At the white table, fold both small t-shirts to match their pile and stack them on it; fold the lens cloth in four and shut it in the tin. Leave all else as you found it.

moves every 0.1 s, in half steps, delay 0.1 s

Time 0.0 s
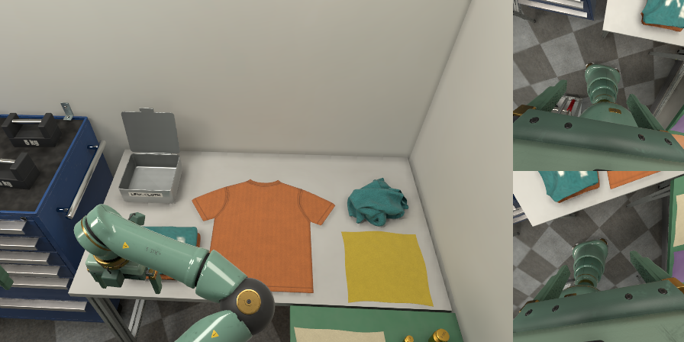C547 R427703352500600501599500488110e492661322 L350693350499600500599501489110e280654355

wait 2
B502499498
B505499495
R502500500 L502500500 B507498493
B508497490
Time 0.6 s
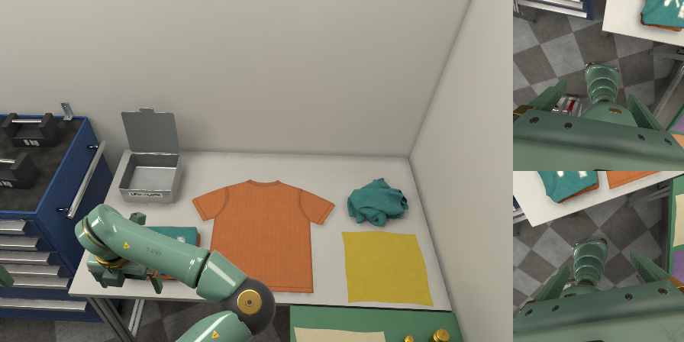C547 R429703353500600501599500488110e494661322 L351693351499600500599501488110e282654358

B510497488
L500498498 B512497486
B515496484
B516495482
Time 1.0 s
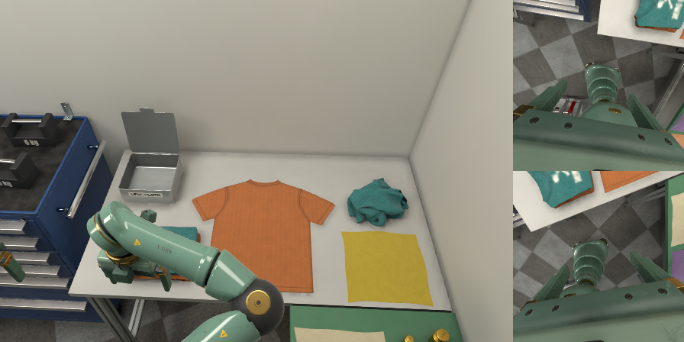C547 R434703355500600501599500484110e498661322 L356693356499600500599501484110e288654366

B518494480
B520494478
B521493476
B522493475
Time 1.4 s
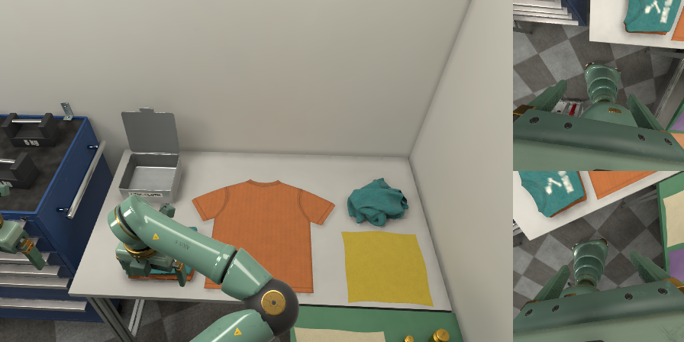C547 R443703359500600501597500478110e505661321 L366693365499600500598501478110e298654379

B524493473
B526492471
B527491470
B527491469
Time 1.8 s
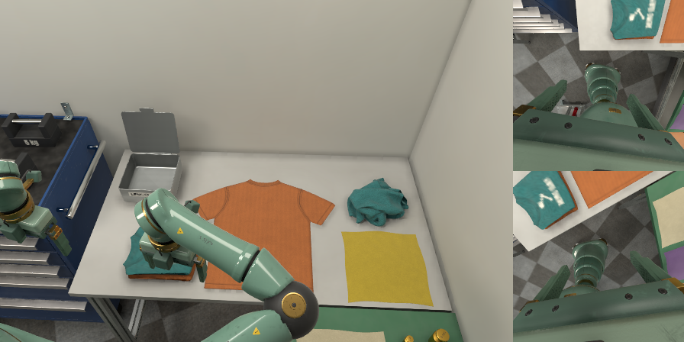C547 R455703363500600501595500470110e514661320 L379693375499600500595501470110e313654396

B527491469
B528491469
B529491468
B529491467
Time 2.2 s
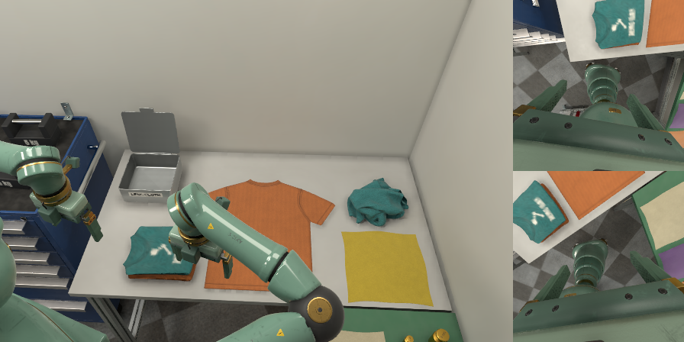C547 R470703365500600501592500461110e524661318 L394693385499600500592501461110e331654412

B529491467
B530490467
B529490467
B529491467
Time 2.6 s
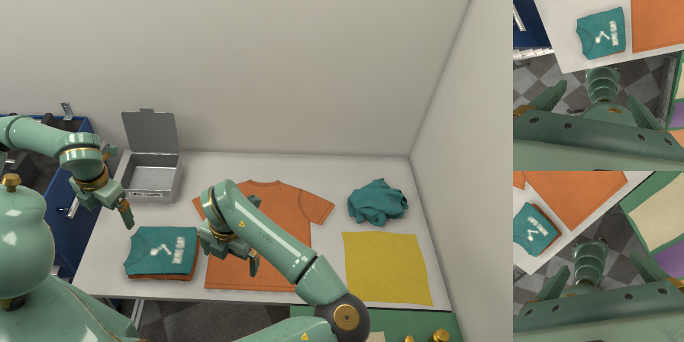C547 R485703367500600501588500452110e535661314 L412693394499600500588501452110e352654427

B528491468
B528491469
B527492470
B526492471
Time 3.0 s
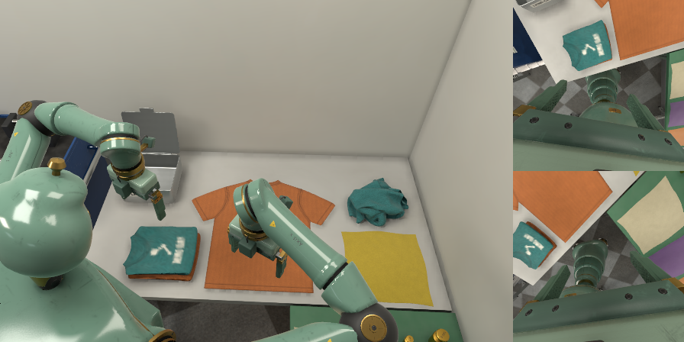C547 R500703367500600501582500443110e544661310 L430693401499600500583501444110e373654440

B525492472
B524492473
B523493474
B521494477
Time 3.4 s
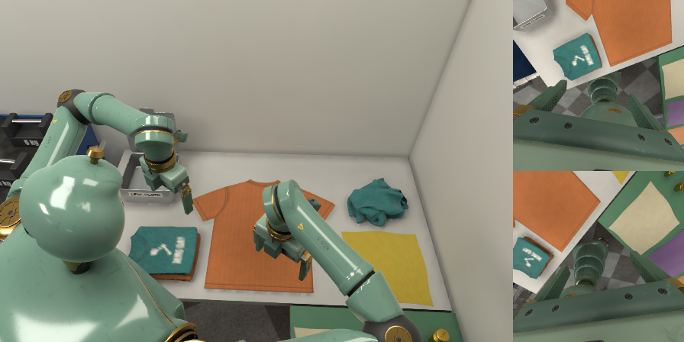C547 R513703366500600501577500437110e552661305 L446693406499600500578501437110e392654449

B519494478
B518494480
B517495482
B515496484
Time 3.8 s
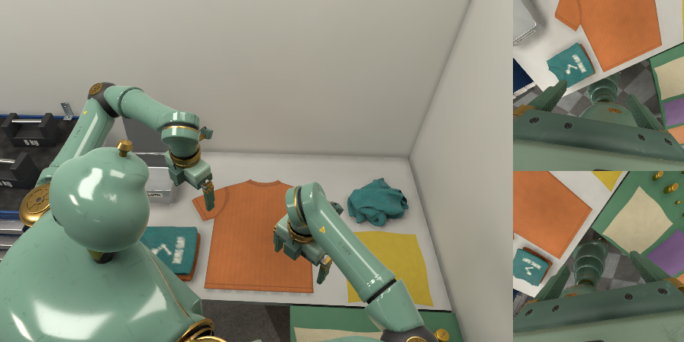C547 R523703365500600501573500432110e557661302 L459693409499600500574501432110e407654455

B512496485
B510496488
B509497490
B507498492
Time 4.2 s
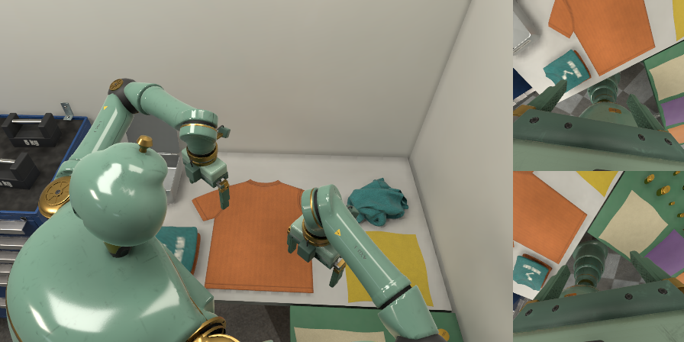C547 R529703363500600501570500429110e560661299 L467693410499600500571501429110e416654458

B504499495
hold
hold
hold
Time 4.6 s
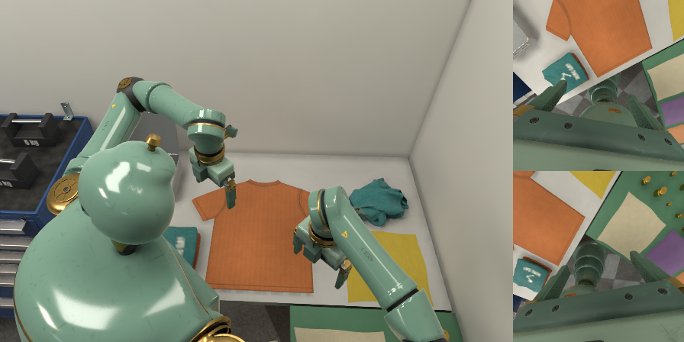C547 R531703363500600501569500428110e561661299 L469693410499600500570501428110e418654459

hold
hold
R500506500 L500506500e496496500
R500520500e500500498 L500520500e494498500
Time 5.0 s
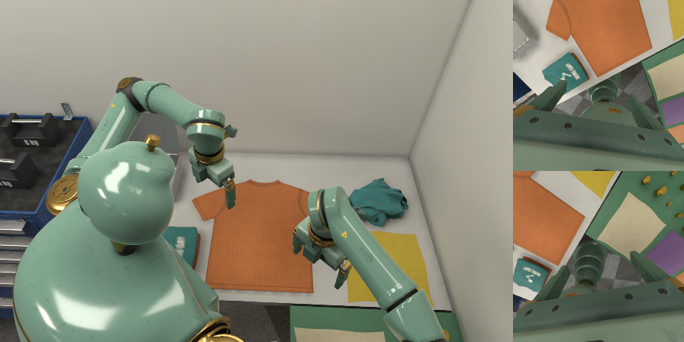C547 R531703363500600501569500428110e561662299 L469693410499600500570501428110e418653459

R500536500e502502496 L500536500e494506502
R500546500e504518498 L500546500e498518504
R500544500e506526500 L500544500e500522504
R500534500e506524500 L500534500e502522504
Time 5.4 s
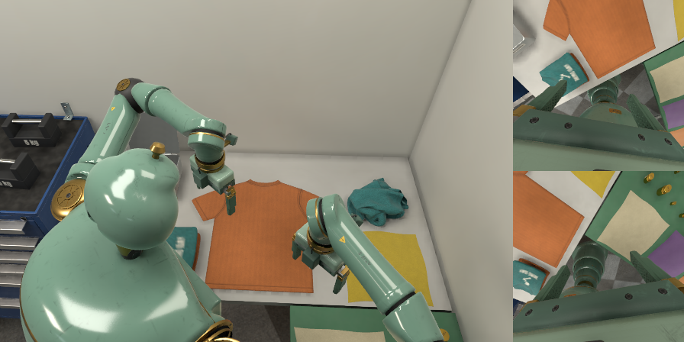C547 R531711363500600500570500428110e562665298 L469702411499600500570501429110e417656460

R498522496e504520500 L498522498e502518502
Re502506498 Le498502500
L498498498
hold
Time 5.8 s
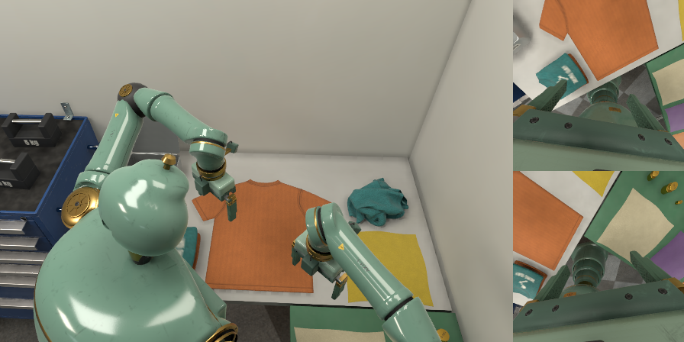C547 R531715363500600501569500428110e562667298 L469706411499600500570501429110e417658460

hold
hold
R494502504500502500500 L498504506500496500500
R486502505500504500496 L495504510500490500496
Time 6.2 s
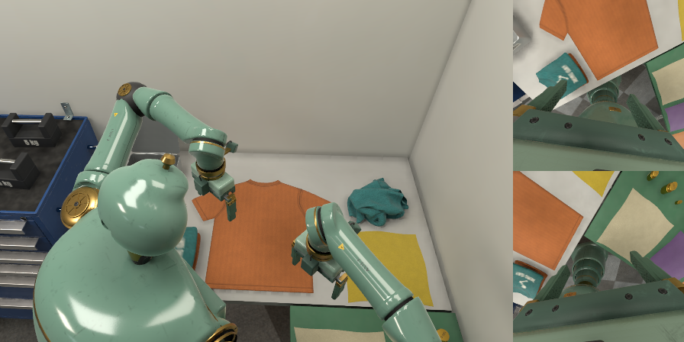C547 R531715363500600501569500428110e562667299 L469706410499600500570501429110e417658460

R479504509500506500500 L491506514500486500500
R475506511500508500496 L491510517500482500496
R471508512500508500500 L491512523500476500500
R469510514500510500496 L488512525500470500496
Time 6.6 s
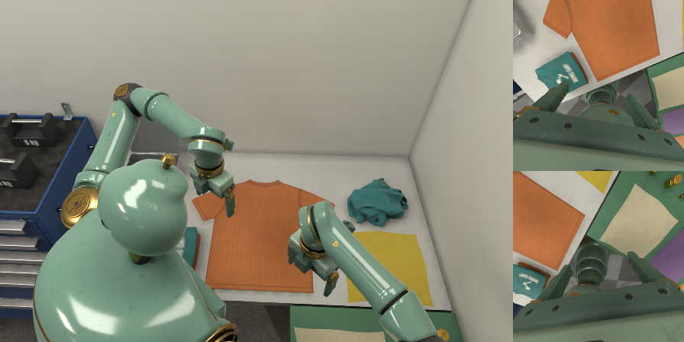C547 R526716365500600501566500424102e563668304 L467708414499600500578501438102e413660461

R465510518500510500500 L486514529500466500500
R461510518500512500497 L484516529500464500497
R461510518500512500500 L486516529502462500500
R465510516500510500496 L486516529502462500496
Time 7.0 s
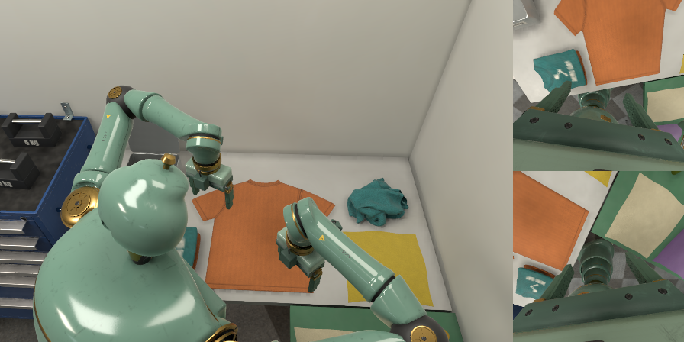C547 R518719369500600500559500419095e562669313 L465711420499600500592501460095e406663463

R467510514500510500500 L488514527500464500500
R467512514500510500497 L488514525500464500497
R469512516500510500500 L488514525500462500500
R469510514500510502497 L488514525500462500497
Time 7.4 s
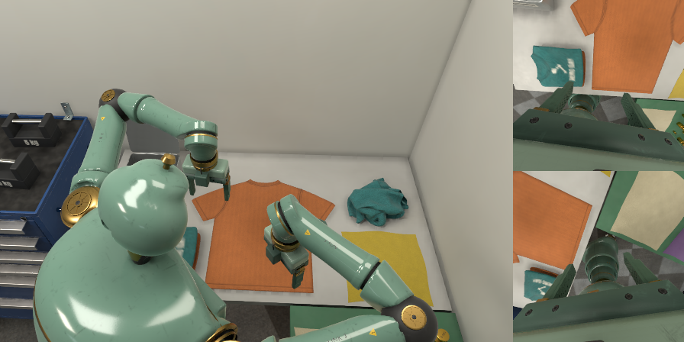C547 R511721373501600500553500415088e560670321 L462714426499600500599501487088e400667464

R469510514502510502500 L489514523500462500500
R471510514502510500497 L489514521502462500497
R471510512500508500500 L489512521502464500500
R471510512500508500497 L489514523500464500497
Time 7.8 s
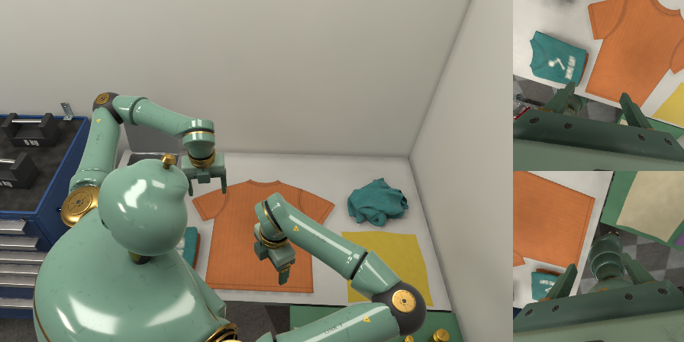C547 R505724376500600500546500411082e558673328 L460717431499600500599501516082e396670464

R471510512500510500500 L489514523500462500500
R471510512500510500497 L489514521500462500497
R473510512500508500500 L491514521502464500500
R473510512500508500500 L491512521502464500500
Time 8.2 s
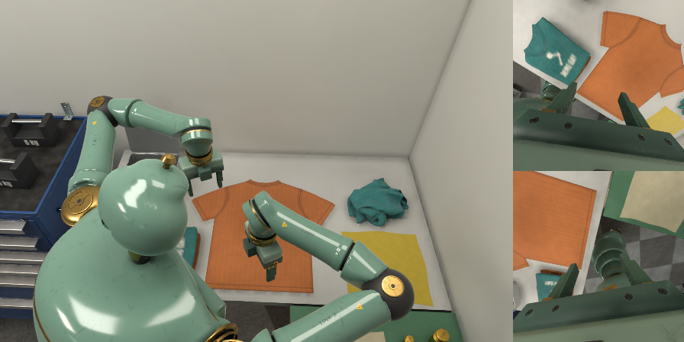C547 R498726379500600500540500408076e555674335 L458721436499600500590501543076e391673464

R473512512502508500500 L489514519500462500500
R471512512502508500495 L489514521500462500495
R473512512500508500500 L491514521500464500500
R473512512500508500497 L491514521500462500497
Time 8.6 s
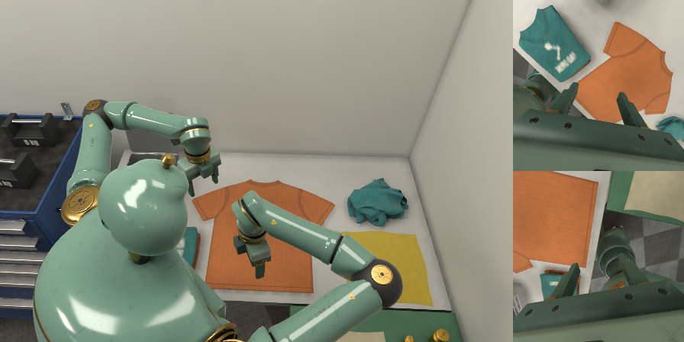C547 R492729382500600500534500406071e552677342 L456724441499600500574501567071e387675464

R473512512500510500500 L489516521502462500500
R471512512500510500497 L489516521502464500497
R471514512500508500500e480520527 L489516521500464500500
R471514512502508500497 L491516521500462500497
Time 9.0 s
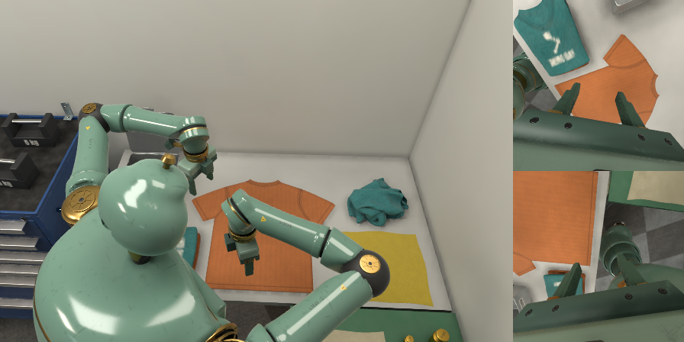C547 R487732385500600500527500404065e548680348 L454727446499600500553501585065e383678463

R471514514502510500500 L491518521500462500500
R471516514500510500496 L489520523502464498496
R471516514500510500500 L488520525502464498500
R469518512500510500497 L489520523500462500497
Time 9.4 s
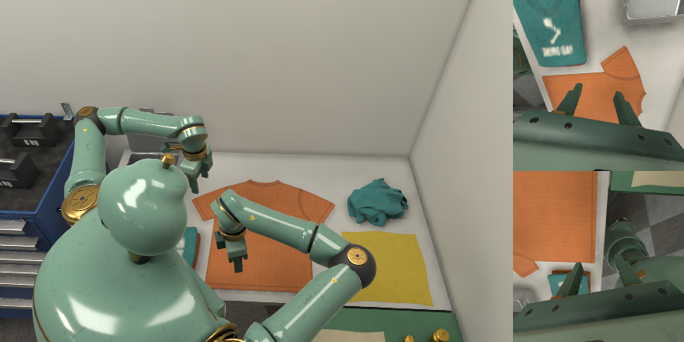C547 R480735388500600500520500402058e543683353 L451732451500600500527500596058e380680462

R469520514500510500500 L489522523500462500500
R467522514502510502496 L488524525502464500496
R465524516502510502500 L486528527502462500500
R465524516500510500496 L486530527500462500496
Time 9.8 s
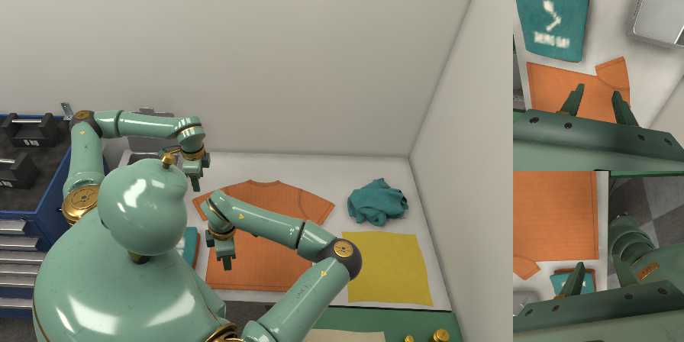C547 R473740391500600500512500401051e537687359 L449737457500600500499500600051e377683461

R463528518500512500500 L486534527500464500500
R463534518502512500496 L486540529500464500496
R461544518502512500500e465540520 L486548531502464500500
R459554518500512500497e461546520 L484560531502464500497
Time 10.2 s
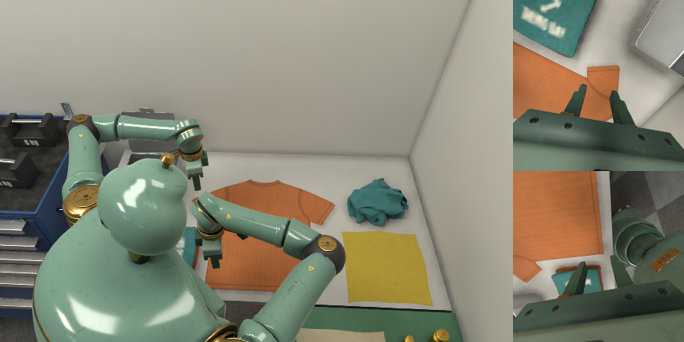C547 R465747395500600500504500400043e529693364 L446745463500600499471500596043e374686460

R463566518500510500500e463550514 L486574527500470498500
R471578514502508500500 L489586521500478498500
R484582505 L493588512502488500500
R496578500 L498582502502496500500
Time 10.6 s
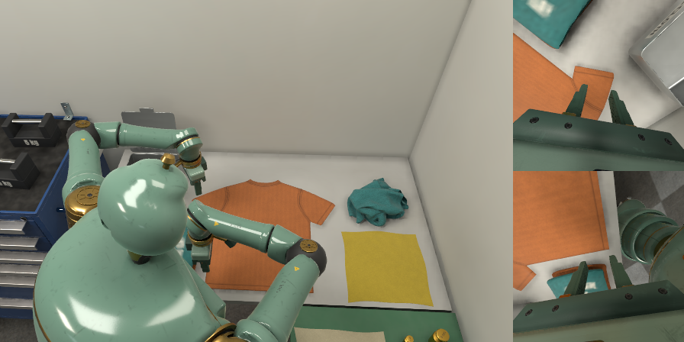C547 R458762399500600500496500400040e522704366 L444763469500600499452500588040e374692460

R500570498 L500570498
R500558500 L500556498
R500542500 L500542498
R500530498500500502500 L500528498
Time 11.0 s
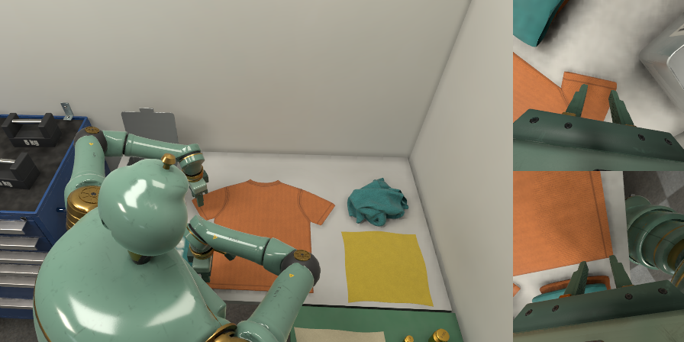C547 R458777399500600500496500400040e521711364 L444777469499600500451500587040e377697460

R500516498 L500514498
hold
hold
hold
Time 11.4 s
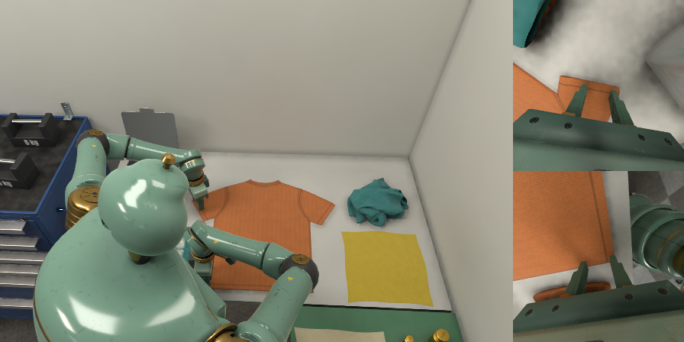C547 R458780398499600500496500400040e520712363 L444780469500600500451500587040e377698460

hold
hold
L500496500
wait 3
R500500500 L500500498
R500502500 L500502498
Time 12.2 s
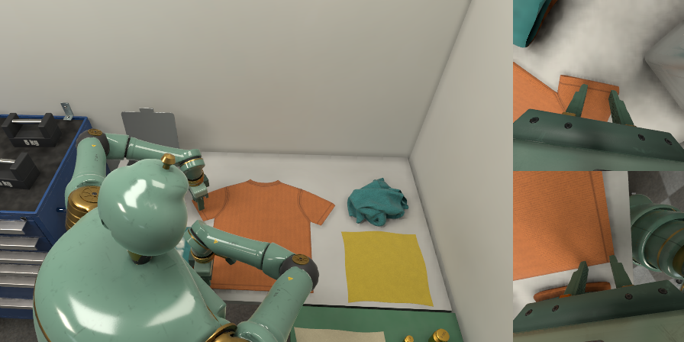C547 R458780399500600500496500400040e521712363 L444780469500600500451500587040e377698460

R500504498 L500504500
R500504498 L500506500
R500504500 L500506500
R500504500 L500504500
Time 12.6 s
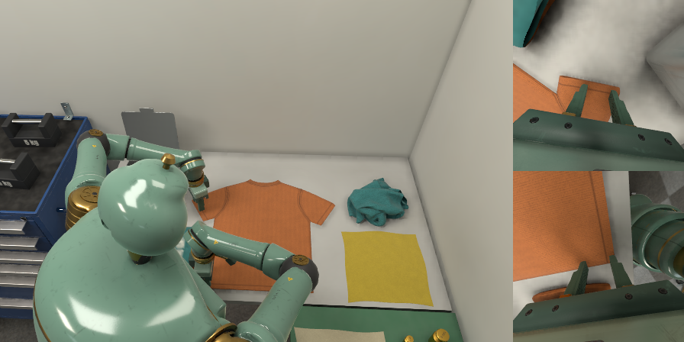C547 R458781398499600500496500400040e520713363 L444781469500600500451500587040e378699460

R500504500 L500504498
R500504500 L500504498
R500504498 L500506500
R498504498 L500506500
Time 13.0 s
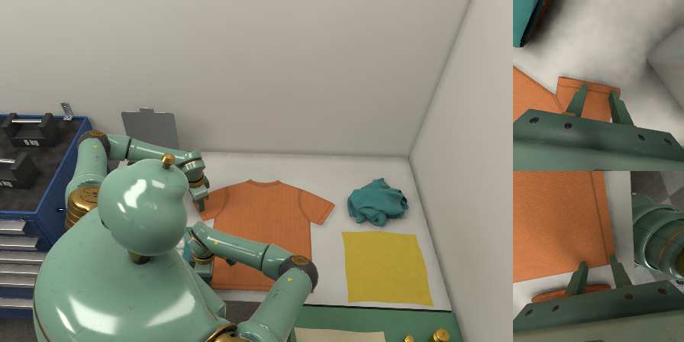C547 R458782398500600500496500400040e520713363 L444782469500600500451500587040e378699460

R500506500 L500504498
R500506500 L498506498
hold
hold
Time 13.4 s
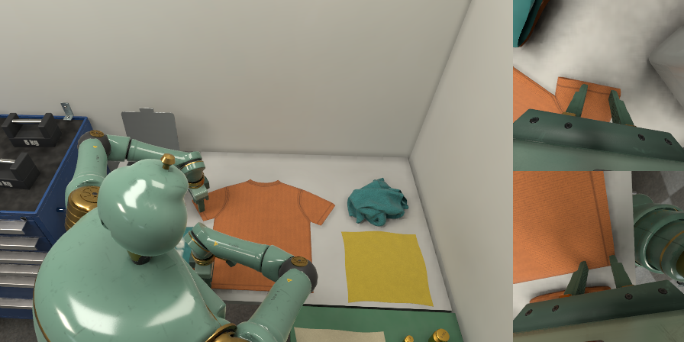C547 R458783398500600500496500400040e520714363 L444782469500600500451500587040e378699460

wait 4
R500502500
R500504500 L500504498
hold
R500504500
hold
R500504500500500500495 L498504500500500500495
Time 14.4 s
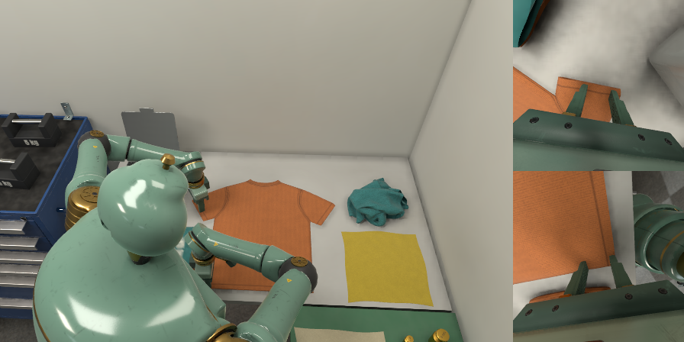C547 R458783398500600500496500400040e520714363 L444782469500600500451500587040e378699460

R500504502
R500504504500500500494 L498506500500500500494
R500504504
R500504504500500500495 L498504500500500500495
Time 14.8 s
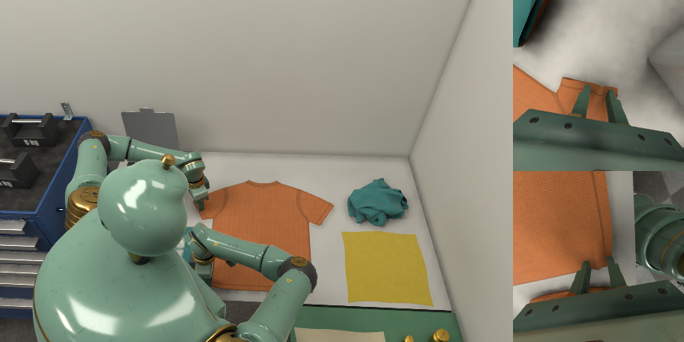C547 R458783399500600500496500400030e520714363 L444782469500600500451500587029e378699459

R500504506
R502504506500502500495 L498506500500500502495
R502504506
R502504504500500500495 L498504500500500500495
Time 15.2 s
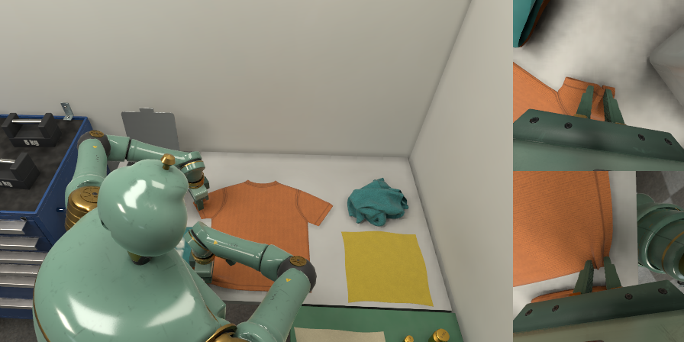C547 R458783400500600500496500400020e519714363 L444782469500600500451500587020e378699460

R500504504
R500504506500500500495 L498504500500500500495
R502504506
R502504504500500500497 L500506500500500500497
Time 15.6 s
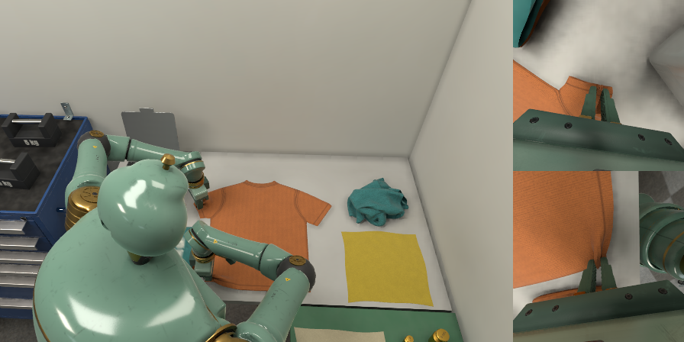C547 R458783401500600500496500400010e519714364 L444782469500600500451500587010e378699459

R502504504
R502504504500500500495
R502504506 L498504500500500502495
hold
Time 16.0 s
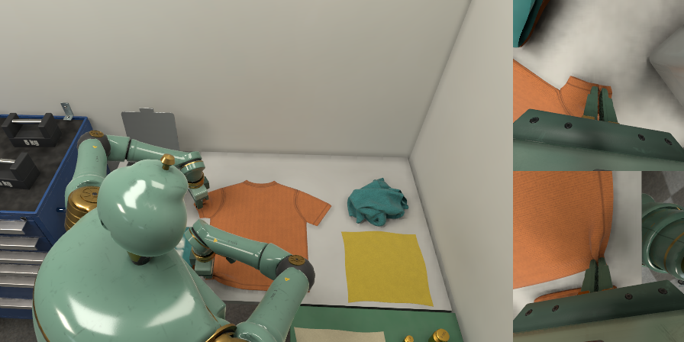C547 R458783402500600500496500400003e518714364 L444782469500600500451500587003e378699460

L498506500500500500500
R500504502
hold
L498504500
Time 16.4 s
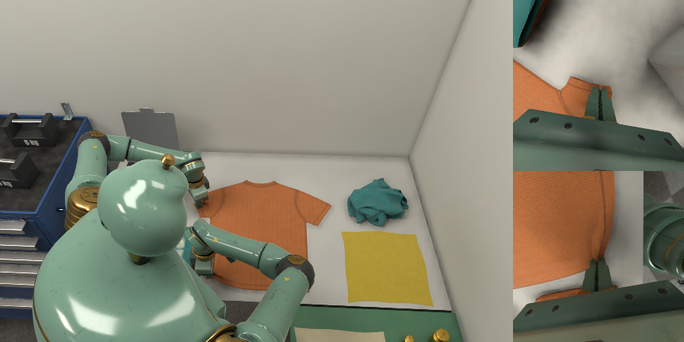C547 R458783402500600500496500400003e518713364 L444782469500600500451500587003e378699459

hold
hold
R502502500 L502498500500502502500
R504498500500500502500 L504490500502504502500
R506494500500500506500 L508478498502508502500
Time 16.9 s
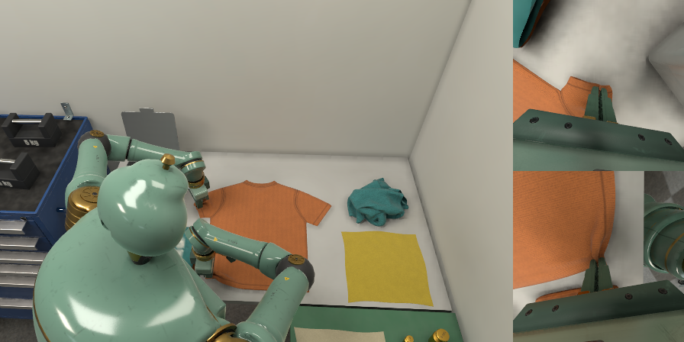C547 R459783402499600500496500400003e519713364 L444781469499600500453499588003e378699460

R506488498502500508500 L514468499502510504500
R506482498501500510500 L520462499504512504500
R510482501499500510500 L522460499504514504500
R512482499499500510500 L526458498504514506500
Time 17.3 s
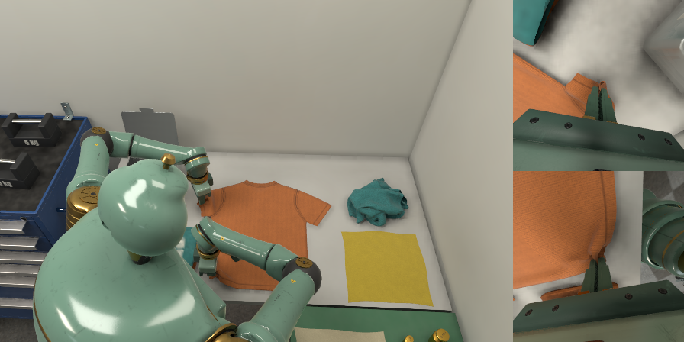C547 R460780402492600500496500400003e523713361 L448774469497600503461496592003e381697461

R514482499501502510500 L530460498504514506500
R514482499501500510500 L532462498504516506500
R514484499499500510500 L532466498504516504500
R516484499499500510500 L536468500504514504500
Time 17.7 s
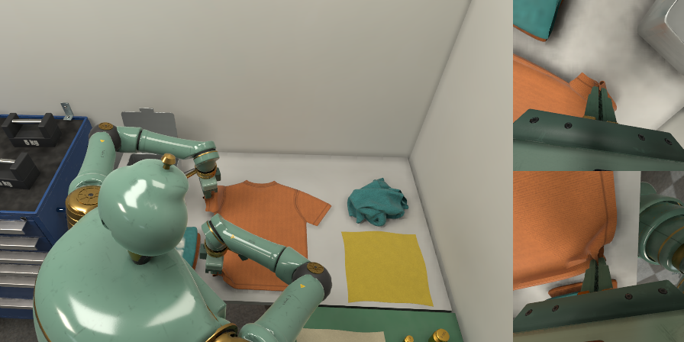C547 R463776402485599501496500400003e529713358 L455765469493600506472492596003e388694463

R516486499499500510500 L538470500504514506500
R520488499499500510500 L542474498504516506500
R518488499499500510500 L544478497504516504500
R518490499501500510500 L544480497504516504500
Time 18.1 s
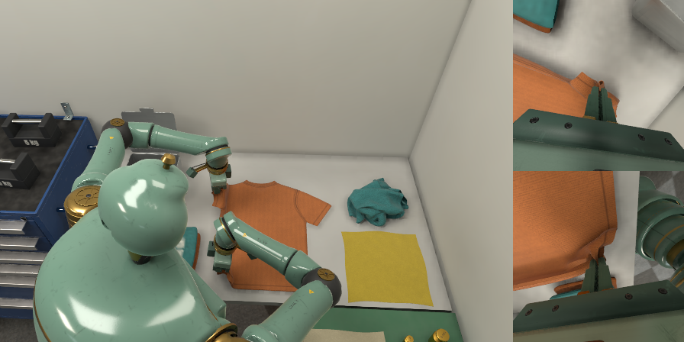C547 R467773402477597501496500400003e534713354 L464760469490599510483489598003e398692465

R520492497501500510500 L544484499504516504500
R522494497501500512500 L548490497504516504500
R522496499499500512500 L550494497504516504500
R520498499499500510500 L548498497506516506500
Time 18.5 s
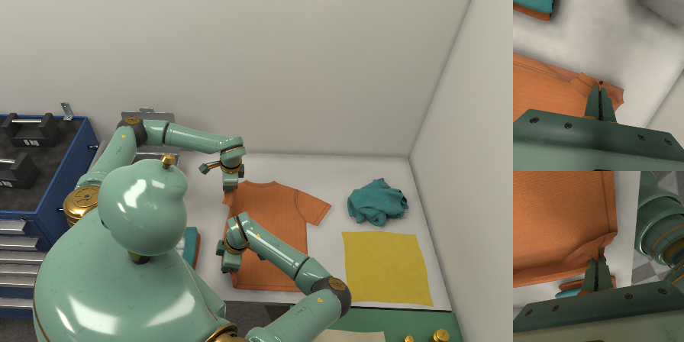C547 R472772402469595501496500400003e538714348 L474757468488598514495486599003e410690464

R520500499501500510500 L546502497506516506500
R520500499501500512500 L546508497504516504500
R522502499499500512500 L546512499504516504500
R520506499499500510500 L544518499504516504500
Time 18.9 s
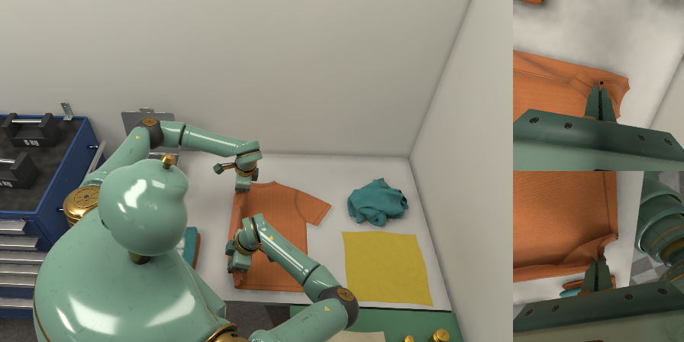C547 R477772402461592502496500400003e542716343 L484759468485597518508483598003e422690462

R518508499501500510500 L542522498504518504500
R518510499501500510500 L538526496506518504500
R516510499499500510500 L538528496506516504500
R516512499499500512500 L534532498504516504500
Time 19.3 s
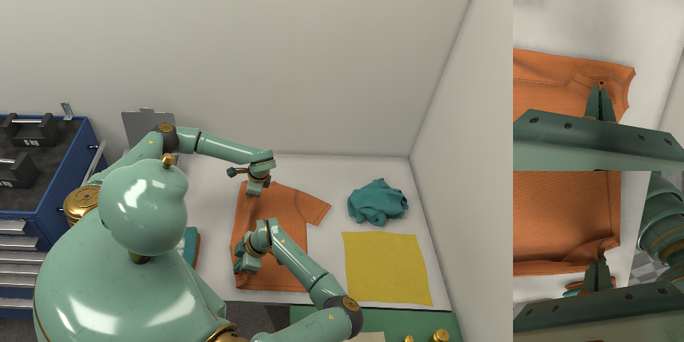C547 R481774402454589502496500400003e543718339 L493765468484596523521480596003e432693458

R514512499501500512500 L530536498504516504500
R512514499501500510500 L528538498504516504500
R512516499499502510500 L524538497504516504500
R510514501499500510500 L520536499504516504500
